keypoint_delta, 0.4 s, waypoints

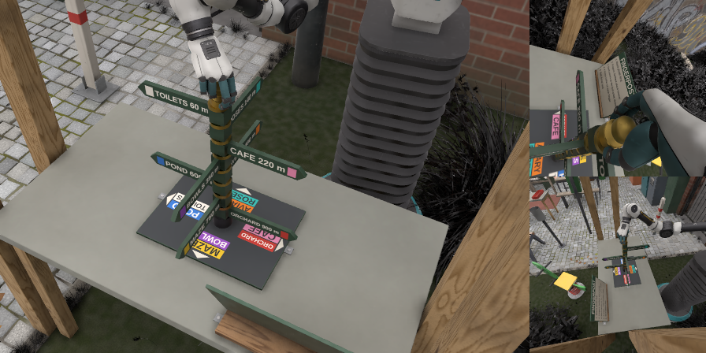R -69 728 917, 0 100 0, 50 0 -87, 38, tips 14 19 125, 25 71 126, 7 72 126, -10 40 66, -21 39 60. Base. Camera 1187, 3 73 68, 100 -4 0

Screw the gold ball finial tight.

R501500501532500489466500511t503523494i498490497m499488496r500500497l500500497 B500500500
